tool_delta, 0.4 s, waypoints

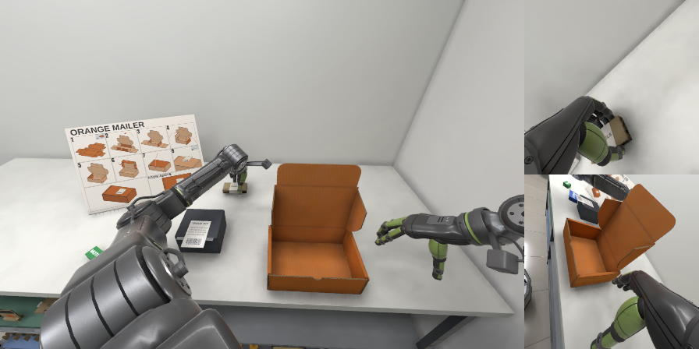R 332 436 286, -1 100 -1, -68 0 73, 96, tips 15 -14 122, 21 107 124, 4 108 124, -13 108 121, -28 105 101. L -85 528 658, -9 100 0, -2 0 -100, 44, tips 15 -15 125, 21 -74 125, 4 -74 125, -13 -74 121, -27 -90 109. Base. Head 49 35. Camera 1353, 0 58 81, 100 0 0

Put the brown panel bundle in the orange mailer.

R500500500t500500499m500500500r500500500l500500500 L490526427501502509485t499489499i500505499m500502499r500502500l500500500 B500500500 E500500
